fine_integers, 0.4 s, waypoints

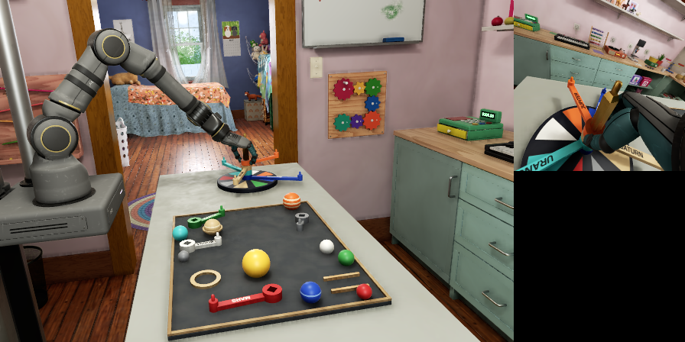R 559 210 81, 22 37 -90, 86 -51 0, 27, tips 13 19 104, 17 58 105, 3 59 105. Base. Camera 403 -1028 421, 14 95 -29, 99 -17 -5
55894,20975,8137,-24955,-14210,-5589,2687,1268,1928,10432,1728,5831,10502,336,5920,10493,0,0,0

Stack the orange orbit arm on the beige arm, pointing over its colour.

55865,20942,8027,-24965,-14213,-5598,3014,1306,1741,10429,1762,6001,10509,323,6151,10505,-16,7,1
